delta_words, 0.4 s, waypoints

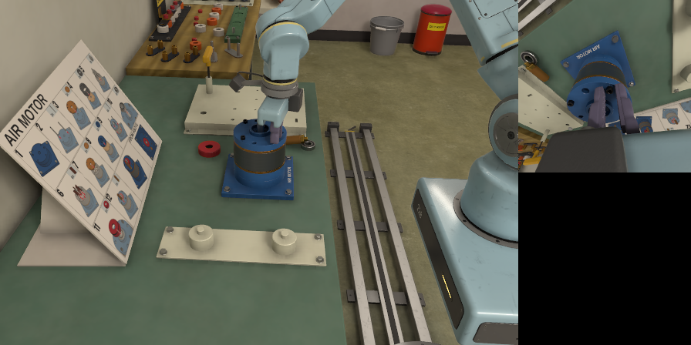R 45 462 788, 0 100 0, -27 0 -96, 15. Base. Camera 574, 1 58 81, 100 -2 0

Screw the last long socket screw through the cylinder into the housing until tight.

R left 2 near 3 ccw 13 close 15 B500500500
